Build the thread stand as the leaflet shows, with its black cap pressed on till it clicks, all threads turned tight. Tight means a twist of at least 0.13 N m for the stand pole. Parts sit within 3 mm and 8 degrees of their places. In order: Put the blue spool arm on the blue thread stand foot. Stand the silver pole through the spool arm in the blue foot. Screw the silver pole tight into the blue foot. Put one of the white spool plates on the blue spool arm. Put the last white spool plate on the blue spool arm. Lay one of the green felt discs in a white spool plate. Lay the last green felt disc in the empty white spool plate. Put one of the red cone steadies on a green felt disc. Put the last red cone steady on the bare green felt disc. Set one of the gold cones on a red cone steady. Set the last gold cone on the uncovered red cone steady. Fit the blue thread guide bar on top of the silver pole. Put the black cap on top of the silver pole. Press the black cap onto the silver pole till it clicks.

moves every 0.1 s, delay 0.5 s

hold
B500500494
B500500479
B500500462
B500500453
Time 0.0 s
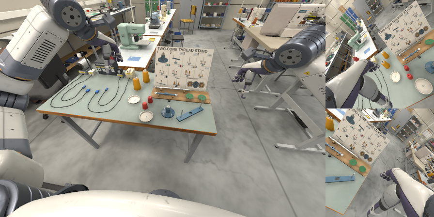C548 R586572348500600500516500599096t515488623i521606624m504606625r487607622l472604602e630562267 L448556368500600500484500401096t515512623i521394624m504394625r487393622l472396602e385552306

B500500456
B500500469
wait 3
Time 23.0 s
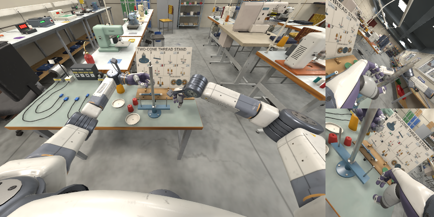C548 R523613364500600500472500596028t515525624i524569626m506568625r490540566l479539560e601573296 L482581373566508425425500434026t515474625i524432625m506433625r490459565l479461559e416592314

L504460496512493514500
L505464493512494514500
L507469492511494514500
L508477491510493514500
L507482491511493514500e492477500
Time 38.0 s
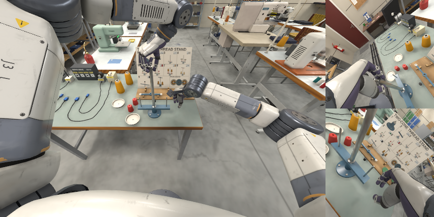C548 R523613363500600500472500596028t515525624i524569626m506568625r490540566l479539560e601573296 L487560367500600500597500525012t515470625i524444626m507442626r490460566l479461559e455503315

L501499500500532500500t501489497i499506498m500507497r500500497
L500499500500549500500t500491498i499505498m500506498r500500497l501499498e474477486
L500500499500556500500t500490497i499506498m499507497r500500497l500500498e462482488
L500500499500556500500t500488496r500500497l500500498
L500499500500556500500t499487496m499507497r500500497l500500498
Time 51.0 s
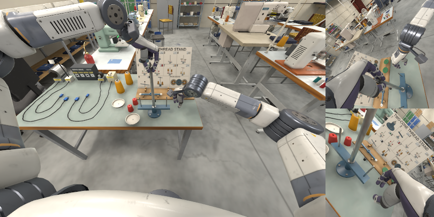C548 R523612364500600500472500596028t515525624i524569626m506568625r490540566l479539560e601573296 L488560367499600500407499462006t517466624i524447625m505444626r489457555l478458551e399523312

L499500504499556500500e561501519
L500500503499545500500t497494498i499504498m500505497e552497512
L500499502500525500500t501500500i500501500m500501500
L500500502500498500500t501502500i500498500m500498500
L500500502500469501500t500504500i500496500m500496500
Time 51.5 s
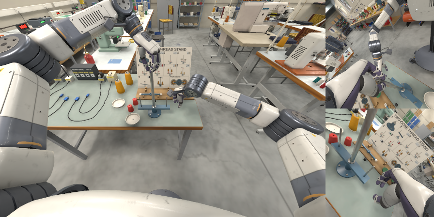C548 R523612364500600500472500596028t515525624i524569626m506568625r490540566l479539560e601573296 L487560367500600501418500557006t517466624i524447625m505443626r489457555l478458551e419532325

L499500502499450500500t499507500i501490499m500492499r500501502l500501501e449499486
L499500501499443500500t498505501i500491499m500494499r500502506l501502505
L499500500500443499500t498501500i499492499m501497499r500501504l501501504
L500499499500442499500i498498500r501502504l501502504e453488473
L500500499500444499500i499501500r500501505l501501504
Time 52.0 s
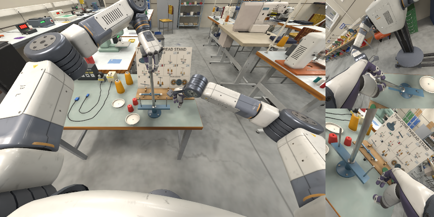C548 R523613364500600500472500596028t515525624i524569626m506568625r490540566l479539560e601573296 L487560367500600501440499580010t517467624i525444626m505441627r489457555l478458551e430531327

L500500500500447499500t500499500l501501504e476474475
L500500500500450499500r500499503
L500499500500452499500r500500502e497466481
L500500500500453499500r500500501
L500500500500452500500
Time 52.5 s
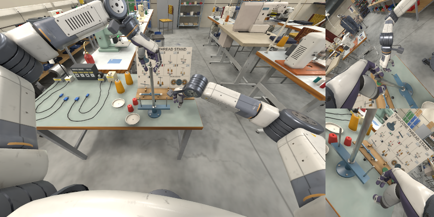C548 R523612364500600500472500596028t515525624i524569626m506568625r490540566l479539560e601573296 L487560367499600500400499492022t515472624i524434625m506435625r490460561l478461556e405528317

L501500500500451500500e526466495
L501500501500449500500m500501500
L501500500500446500500e545469501
L501500500500444500500
L501499500500443500500e557480506
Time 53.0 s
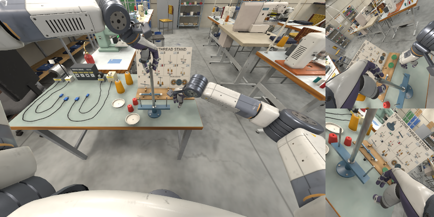C548 R523612364500600500472500596028t515525624i524569626m506568625r490540566l479539560e601573296 L487560367500600500451500413021t515471624i524435625m506435625r490460566l479461559e402510307

L500500500499443500500
L500500500499443501500
L501501500499443501500t500496500i500503500m500505500
L501501500499444500500t500501500
L501502500499443500500t500501500i500503500m500505500
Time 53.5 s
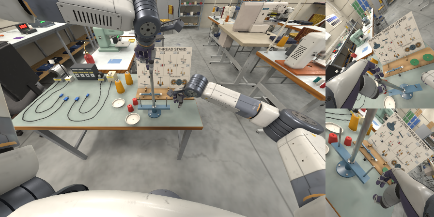C548 R523612364500600500472500596028t515525624i524569626m506568625r490540566l479539560e601573296 L487560367501600500544500410020t515471624i524435625m506436625r490460566l479461559e424496307

L500502499499443500500i500503500m500505500e537521514
L501501499499457500500i500503500m500505500e530513507
L501500500500478500500i500504500m500503500
L501500499i500504500m500500499
Li500504500
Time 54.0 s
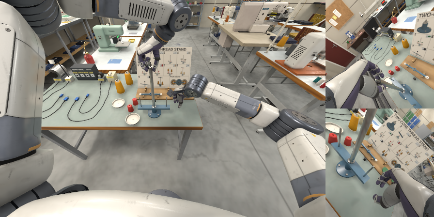C548 R523612364500600500472500596028t515525624i524569626m506568625r490540566l479539560e601573296 L487559367500600501600500492017t515471624i524438625m506441625r490460566l479461559e449500314

Li500504500
Li499504500
hold
Lt500495499i499501499m500503499
Lt501489498i499503498m499505498r500499498l500499498
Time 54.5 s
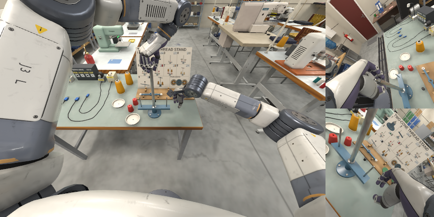C548 R523613364500600500472500596028t515525624i524569626m506568625r490540566l479539560e601573296 L487560367500600500595500532014t515472624i524443625m507442626r490460566l479461559e457504316

L501500500500504500500t501484496i498506497m499507497r500500497l501500497
L501500500500523500500t501489497r500500497l501500497
L500500500500543500500m500507497r500500497l501500497e478480487
L499500499500553500500t500490497i499507498m500508497r500500497
L499500499500555500500t500488496i499508498r500500497l500500498e456489492
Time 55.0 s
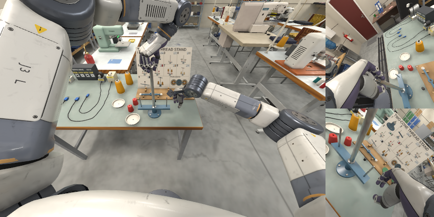C548 R523613364500600500472500596028t515525624i524569626m506568625r490540566l479539560e601573296 L487560367500600500595500531009t515468624i524445625m506442625r490460565l479461559e457504315

L500500500500555500500t499487496r500499497l500500498
L499500500500555500500l500499498
L499500500500556500500i498506497r500499498e446503491
L499500500500556500500
L499500499500556499500t498487496r500499498l500499499e444518492
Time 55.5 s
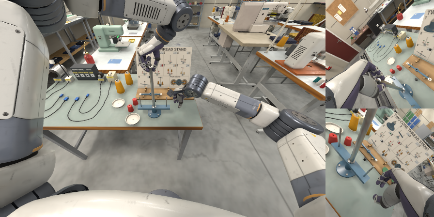C548 R523612364500600500472500596028t515525624i524569626m506568625r490540566l479539560e601573296 L487560367500600500592500461007t517467624i524446625m506444625r490460560l479461554e443496311

L498500500500556499500
L498500500500553500500
L498500500500551500500t497488496i499508497r499499499l500499499e464531499
L498500501499550499500
L497500501499549499500
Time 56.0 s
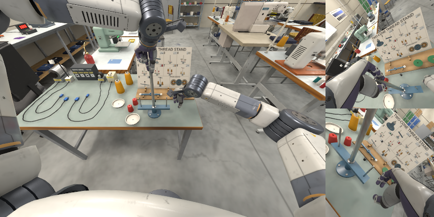C548 R523613364500600500472500596028t515525624i524569626m506568625r490540566l479539560e601573296 L488560367500600500525500403007t517467624i523446625m506444625r490459558l479460552e422498308

L497500502500548499500
L497500502500548499500
L497500502499549500500
L498500502499552500500
L498500503499554500500e534516525
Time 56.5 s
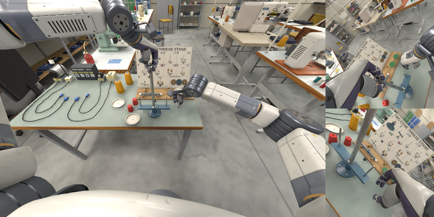C548 R523612364500600500472500596028t515525624i524569626m506568625r490540566l479539560e601573296 L488560367499600500429500430007t516467624i524446625m506443625r490457556l478458551e399516309

L498500503499556500500
L498500502499556500500e552505524
L499500502498556500500
L499500501498550500500t497493498i498507498m500504498
L498500500499532501500t500499500i499503499m500500499
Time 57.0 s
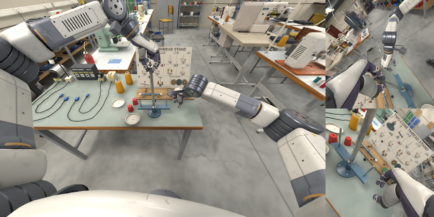C548 R523612364500600500472500596028t515525624i524569626m506568625r490540566l479539560e601573296 L488560367499600501400499504007t516467624i524446625m506443625r490457556l478458551e403528316

L498500499499508501500t501502500i500500499m500497500
L497500500499480501500t501504500i500498499m500494501e479499495
L497501500499459500500t501507500i500493499m500490501r500500501l500500501
L498500500500450500500t500507500i500490499m500488500r500500503l500502504e446497483
L500500499500449499500t499503501i499492500m500492500r500501503l500501503
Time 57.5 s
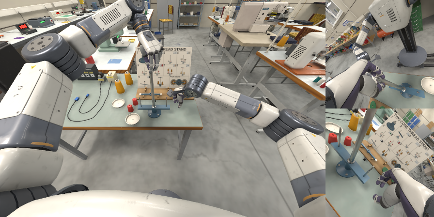C548 R523613364500600500472500596028t515525624i524569626m506568625r490540566l479539560e600573296 L487560367501600501447500585007t515466624i525442626m506445624r490457556l478458551e431532327

L501499499500448499500i499497500m500497500r500502506l501502505e453493477
L501499499499448499500m500501500r500501504l500500503
L500500500499449499500i499501500r500500504l500499503e469482476
L500501500500449499500r500500502l501500502
L500500499500450499500i500501500r500500502l501500501
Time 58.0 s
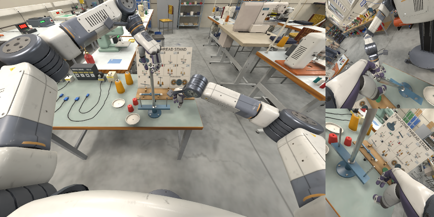C548 R523613364500600500472500596028t515525624i524569626m506568625r490540566l479539560e601573296 L487560367499600501407499536027t516474624i525432625m506432625r490458559l478460554e413531322

L501499499500452499500t500501500r500500502l501501501e497471484
L501499500500452500500
L501500500500454500500r500501501l500501501
L501500500501470499500
L500500501
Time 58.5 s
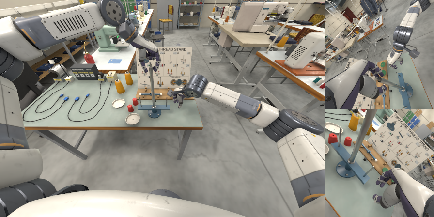C548 R523613364500600500472500596028t515525624i524569626m506568625r490540566l479539560e601573296 L487560367500600500415499448026t515473625i524432625m506433625r490459564l478460558e399522311

hold
hold
L500493500t500502499i500498500m500498500
L501485499499500500500
L500473499498500497500t500501500e501492494
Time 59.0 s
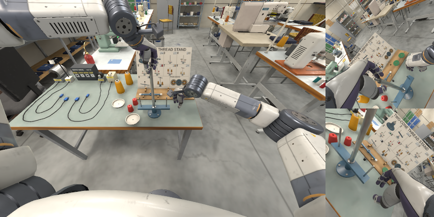C548 R523613364500600500472500596028t515525624i524569626m506568625r490540566l479539560e601573296 L487560367501600501460501409026t515474625i524433625m506433625r490460566l478461559e402511307

L498467500497499494500
L496470500495498489500
L493478500494498484500
L488491502493497482500
L484501503493497482500
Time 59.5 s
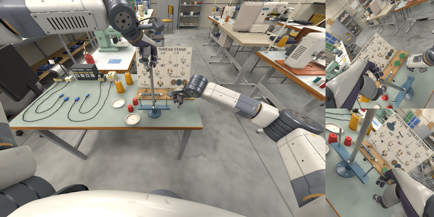C548 R523613364500600500472500596028t515525624i524569626m506568625r490540566l479539560e601573296 L487554367502600499460500409030t515476624i524431625m506431625r490460566l478461559e402509306

L485507504493497483500
L487508505494498482500e479522493
L490510506494498482500
L490512506494497482500
L491515505494496482500
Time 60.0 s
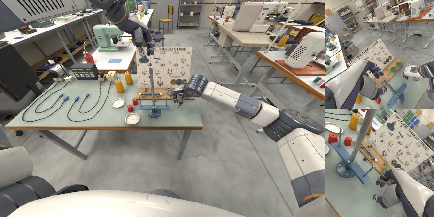C548 R523612364500600500472500596028t515525624i524569626m506568625r490540566l479539560e601573296 L484544367528595489464500407030t515475624i524431625m506431625r490460566l478461559e394515303

L492517504494496482500
L493519501495495482500
L494520500496493482500
L496523497496492483500
L497525496496491483500
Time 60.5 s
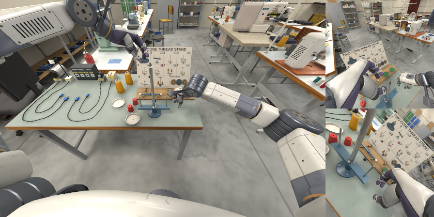C548 R523612364500600500472500596028t515525624i524569626m506568625r490540566l479539560e601573296 L479550370558579481469500405030t515475624i524431625m506431625r490460566l478461559e384527300

L498526495497491483500e488516486
L498527495497491483500
L499528494498490484500
L500528494499490484500
L501527494500490484500
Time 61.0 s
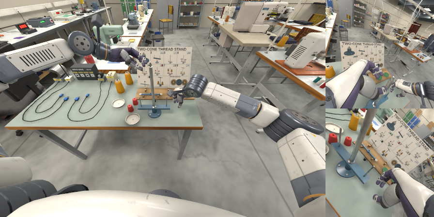C548 R523612364500600500472500596028t515525624i524569626m506568625r490540566l479539560e601573296 L478560369582556484481500402030t515475624i524431625m506431625r490460566l478461559e376540294

L501528495500489484500
L504528495501489484500
L506527496501490485500
L508522498501492488500
L511515500501494492500
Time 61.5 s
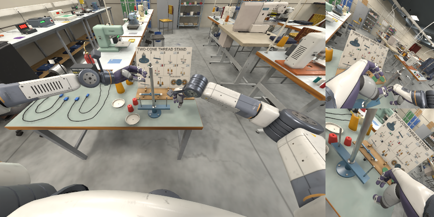C548 R523612364500600500472500596028t515525624i524569626m506568625r490540566l479539560e601573296 L478572367595531497497500400030t515475624i524431625m506431625r490460566l478461559e372546289

L514507501501497496500
L515502502
L512501502
L507500502
L503500501
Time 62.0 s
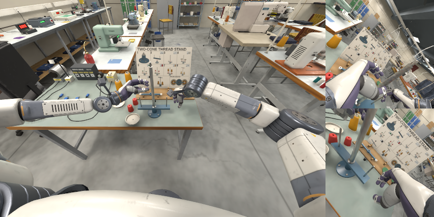C548 R523612364500600500472500596028t515525624i524569626m506568625r490540566l479539560e601573296 L481584366599506514514500401030t515475624i524431625m506431625r490460566l478461559e373553292

hold
hold
Lt500495500i500505500m500504500
hold
Lt500495500i500505500m500504500
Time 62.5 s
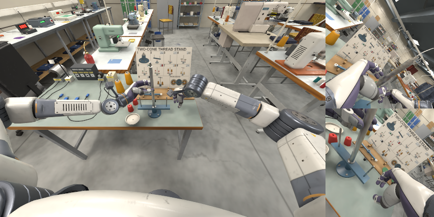C548 R523612364500600500472500596028t515525624i524569626m506568625r490540566l479539560e601573296 L486585367599504515515500401030t515475624i524431625m506431625r490460566l478461559e378554298

Lt500496500i500505500m500504500
Lt500496500i500505500m500504500
Lt500496500i500505500m500504500
Lt500501500i500505500m500504500
Lt500501500i499500500m500504500
Lm500502500
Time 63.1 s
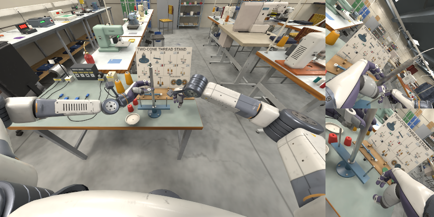C548 R523612364500600500472500596028t515525624i524569626m506568625r490540566l479539560e601573296 L486585367599504515515500401018t515470624i524437625m506436625r490460566l478461559e378554298

Lt501482495i498508497m500505497r500500499l501500499
Lt503468487i497517494m499513493r500500497l501499498
Lt505459479i496522491m499518490l501499497
Lt505461479i497521490m499518490r500500497
Li498522490m499518490r500500497l501500498
Lt506462480l500500498
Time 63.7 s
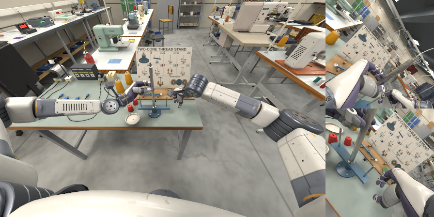C548 R523612364500600500472500596028t515525624i524569626m506568625r490540566l479539560e601573296 L486585367599504515515500401012t515468624i523441625m506441625r490460566l478461559e378554298

L499500502500506499500r500500497l500500498
L500498502501512499500
L499498503501514500500i493520491r500499497l500499498e501504500
L499498503500515500500e504491506
L499499503500515500500t504460479m499516492r500499498l500499498
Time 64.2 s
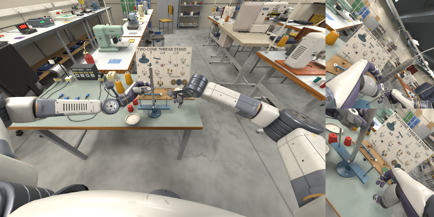C548 R523613364500600500472500596028t515525624i524569626m506568625r490540566l479539560e601573296 L486585367599504515515500401009t516466624i525442625m506441624r490460561l479460555e378554298

L500499503500516500500
L500499503500519500500
L500498503501520500500t504459478m495514493r500499499l500499499e519482520
L500498503501521500500e519493519
L500499502500521500500
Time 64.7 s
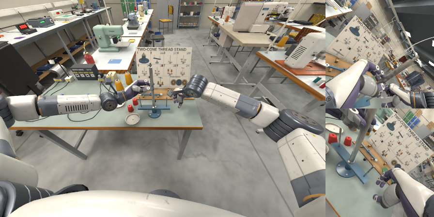C548 R523612364500600500472500596028t515525624i524569626m506568625r490540566l479539560e601573296 L486585367600504494494500400009t516467624i526443625m507442623r490459558l478459552e378555299

L500500503500521500500t506459478m500514494r499499499e522501519
L500500503500520500500
L499500503500520500500
L499499504500521500500
L499499505500521499500t505461479i494520490r500499500
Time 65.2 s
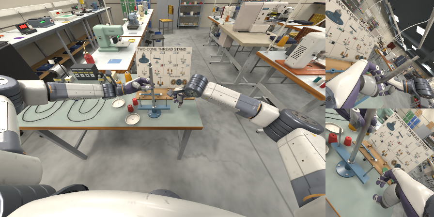C548 R523612364500600500472500596028t515525624i524569626m506568625r490540566l479539560e601573296 L487585368592504461461500408009t515467625i526444625m505443623r490458556l478458551e386547308

L498500506500520499500
L498500507500520499500
L498501508500519499500t507464480m497516492
L499501509500519499500
L498501509500514500500
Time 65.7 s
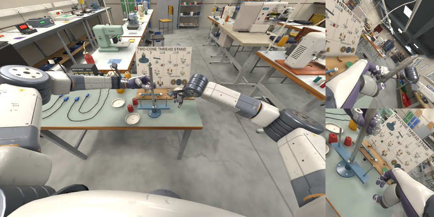C548 R523612364500600500472500596028t515525624i524569626m506568625r490540566l479539560e600573296 L487585367569504428428499431006t515464624i523444625m508443624r489457556l478458551e404549321

Lt506464480i502518492m503514491
hold
hold
Lt505467483m498513493
Lt502484494i501508497m499506497
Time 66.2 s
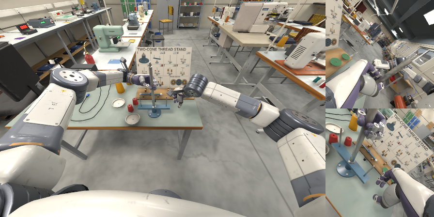C548 R523612364500600501472499596028t515525624i524569626m506568625r490540566l479539560e601573297 L488585367543504410410500457003t514463623i518445624m502445624r490457556l478458551e421555328

Lt500501500i500499500m500499500
Lt500502500i499498500m501498500
Lt500503500i499496500m501496500
Lt500509500i500489500m501491500r500501502l500501501
Lt500510500i502488500r500502506l501503503
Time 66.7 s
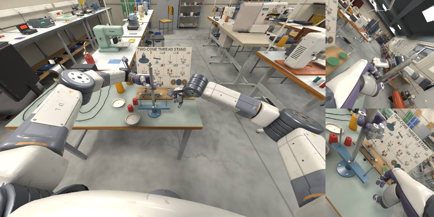C548 R523612364500600501472499596028t515525624i524569626m506568625r490540566l479539560e601573297 L488585367541504409409499459004t515464623i517445624m505444624r490457556l478458551e426557329

Lt500507500i503492500m500494500r500501504l501502506
Lt500502500i504497501r501503504l501501504
Lr500502504
L500500500t500499500i503500500l500500502
L499500501500498499500r500500502
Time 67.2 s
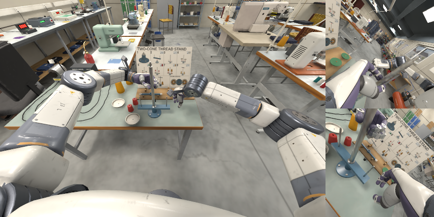C548 R523612364500600500472500596028t515525624i524569626m506568625r490540566l479539560e601573296 L487585368541504409409499458026t515474624i518434625m507433625r490458558l478459552e427558329

L497499502500495499500r500500502l500500502
L495499504500491500500
L493499506500487500500r500499501l501500501
L490500507500484500500r500499501l501500501
L488500507500482500500
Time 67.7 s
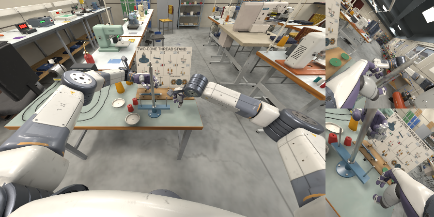C548 R523612364500600500472500596028t515525624i524569626m506568625r490540566l479539560e601573296 L487585368542504409409500458030t515476624i523431625m506431625r490461564l478460557e426558328

L489502504502481502500
L492505500503481503500
L493507497504482505500
L493508496504482506500e466487477
L492508496504482506500e469489477
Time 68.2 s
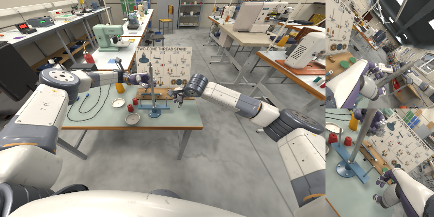C548 R523612364500600500472500596028t515525624i524569626m506568625r490540566l479539560e601573296 L484585371560504420420500440030t515476624i523431625m506431625r490460566l479460559e416554326

L492507495504482506500e471490476
L492507494504482507500e472494475
L493506493504483508500e473498474
L495506493503483509500e476500475
L496506493502483509500t500503500i500497500m500497500e480500477
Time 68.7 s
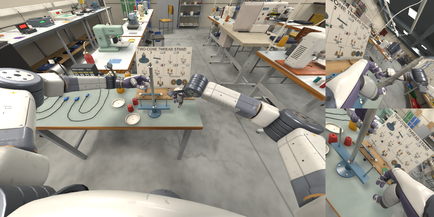C548 R523613364500600500472500596028t515525624i524569626m506568625r490540566l479539560e601573296 L481589372584514447447500415030t515476624i523431625m506431625r490460566l479460559e393547313

L498506493502483510500t500515500i500485500m500485500e482503478
Rt500498500i500502500m500502500 L500506493502484511500t500526500i500474500m500474500
R501501492500498500500t500486500i500514500m500514500 L500505493501485512500t500530499i500473500m500469500
R503502480500496500500t500474500i500525500m500526500 L499504494500486512500m500479500
R499505466500493499500t500468499i500529500m500532500 L498502495500487514500i500492500
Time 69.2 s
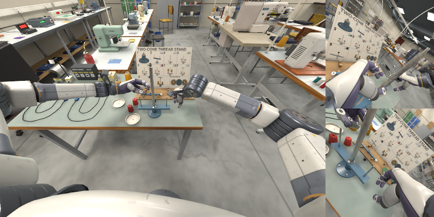C548 R523613364500600500472500596028t515525624i524569626m506568625r490540566l479539560e601573296 L478593370592528474473500404030t515476624i523431625m506431625r490460566l479460559e382546303

R490508456501490497500 L496500497500488516500i500495500
R474510460501487497500i500510498 L492497501499491517500
R458509472501487497500 L486496504498494518500
R447509485501486497500 L481496508498497519500
R444509492502486497500 L476498511497499519500
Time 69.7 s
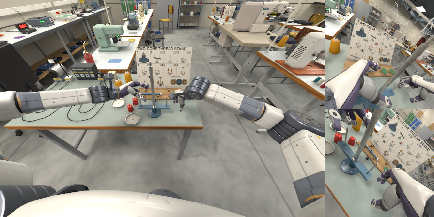C548 R524613356501600501467500594079t515500625i524594627m506594626r490540566l479539560e605574293 L477595367587549502503500400096t515510623i524398625m506396625r490460566l479460559e374550292

R444509496502486497500e456506519 L471501513497500519500e502486500
R443509498502486498500 L467503513497501520500e500494499
R444510501502485498500 L464506512498503520500e498501498
R444511504502485498500 L461506513498504519500
R446510510503485498500 L460507512498504519500
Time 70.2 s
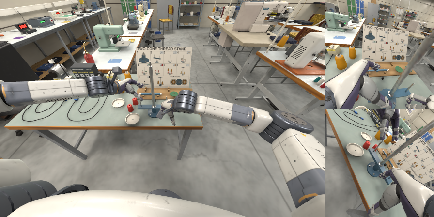C548 R502618343506600504445500584096t515489623i524600626m506604625r490540566l479539560e594576299 L468595370566575508513500401096t515511623i524397625m506395625r490460566l479460559e375539293

R447509514503486498500 L461506511499504519500
R454507516503487498500e456486508 L461506511499504519500
R463505516503489499500e464486505 L462507511499504519500e501502501
R475504514502493500500 L467506510499504517500
R485503509501496501500 L474505509500504514500
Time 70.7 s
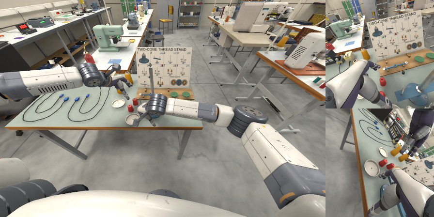C548 R473624345509599510425500566096t515489623i524600626m506604625r490540566l479539560e569578307 L448599376537593503508500400096t515511623i524397625m506395625r490460566l479460559e375539292

R492501505501497501500 L483503506500503510500
L490502504500502506500
L494501502500501503500
R500500500500500500500 L497501501500500502500
hold
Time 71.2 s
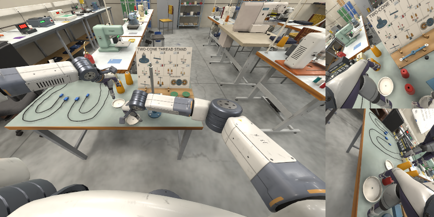C548 R455627352509598515415500552096t515489623i524600626m506604625r490540566l479539560e551573309 L429602382506600500500500400096t515511623i524397625m506395625r490460566l479460559e375539292

hold
hold
R499507501
R499514501
R499516500
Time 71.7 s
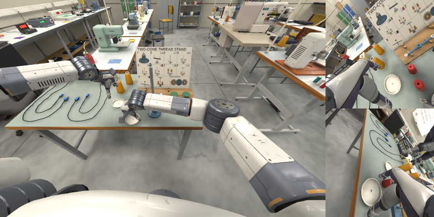C548 R454627353509598515414500551096t515489623i524600626m506604625r490540566l479539560e550573309 L425603383500600500499500400096t515511623i524397625m506395625r490460566l479460559e375539293

R500514500t500507501i500499499m500495500
R500510500i500499499
R501507500t500506500i500500499m500495500
Ri500504498m500495500
Rt500499500i500507498m500495500
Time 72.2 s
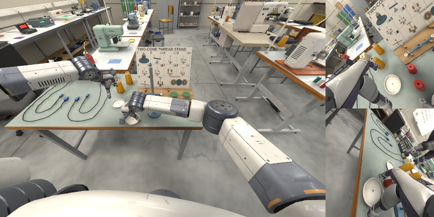C548 R454631353509598515414500551096t515489623i524600626m506604625r490540566l479539560e549575309 L425603383500600500499500400096t515511623i524397625m506395625r490460566l479460559e375539293

Rm500495500
Rm500495500
Rm500495500
Rm500499500
Rt500508501i501500500m500499500
